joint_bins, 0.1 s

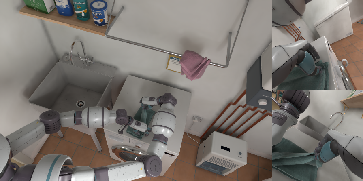R joints 39 58 -8 68 104 -87 -79, 636 -592 961, 8 20 -98, 39 89 22, 0, tips 21 44 154, 32 59 153, 7 61 154. L joints 75 -22 -92 59 76 -38 -19, 456 -586 885, -2 -19 -98, 8 98 -19, 35, tips 21 -31 153, 30 -86 155, 6 -86 155. Torso joints 537. Camera -98 -508 2265, 56 -1 -83, 3 -100 4

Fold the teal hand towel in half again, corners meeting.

128 128 128 128 128 128 128 0 128 128 128 128 128 128 128 128 128 127 130 129 130 129 130 126 56 128 128 128 128 130 128 128 130 128 128
